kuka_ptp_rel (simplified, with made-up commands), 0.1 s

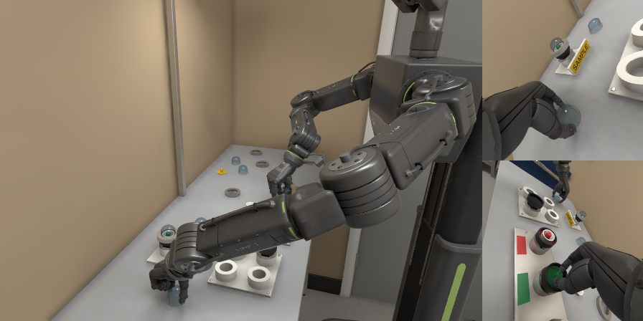R joints 61 37 -98 127 23 -66 65, 381 -13 66, 0 0 -100, 80 60 0, 4, tips 13 29 104, 13 51 105, 6 38 52, -8 35 47, -18 35 43. L joints 69 53 -99 61 125 -32 -53, 590 365 20, 0 0 -100, -79 61 0, 20, tips 12 -16 105, 12 -62 106, 5 -36 62, -8 -34 56, -18 -33 50. Torso joints 806. Base. Camera 376 892 547, 13 -92 -37, -99 -14 1

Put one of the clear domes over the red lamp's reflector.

R: GRIP(5.9)
R: SET_index({index_x -0.2, index_y 2.2, index_z 0.4})
L: GRIP(5.5)
L: SET_thumb({thumb_x 0.9, thumb_y 6.2, thumb_z -0.7})
L: SET_index({index_x 0.7, index_y -2.0, index_z -0.5})
